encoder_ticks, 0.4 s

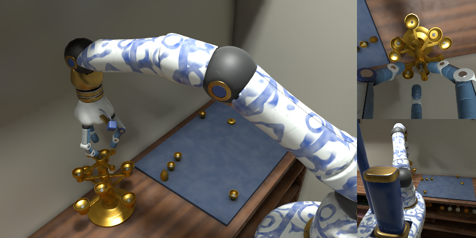R joints -23 47 -13 54 9 78 -36, 635 174 248, 2 0 -100, 66 75 2, 44, tips 0 -30 146, 26 14 146, -26 15 146. Torso joints 585. Base. Camera 58 525 802, 53 -60 -60, -77 -64 -3
1790,2588,1905,2667,2156,2934,1634,44,0,-30,146,26,14,146,-26,15,146,585,0,0,2048

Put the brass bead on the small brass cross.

1853,2522,1903,2754,2148,2916,1558,44,0,-30,146,26,15,146,-26,15,146,585,0,0,2048
